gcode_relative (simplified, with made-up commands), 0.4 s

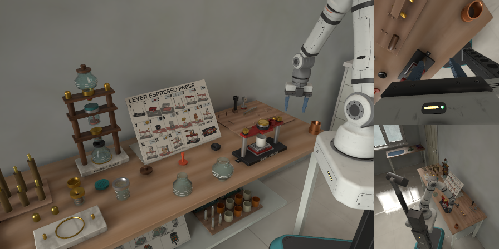R 210 -307 170, 0 1 -100, -99 10 0, 66. Base. Camera 536 899 717, 13 -87 -47, -99 -13 -2

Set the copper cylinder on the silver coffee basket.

G91 G1 X-67.8 Y-48.8 Z-41.0 A0.1 B0.1 C0.6 S66.0
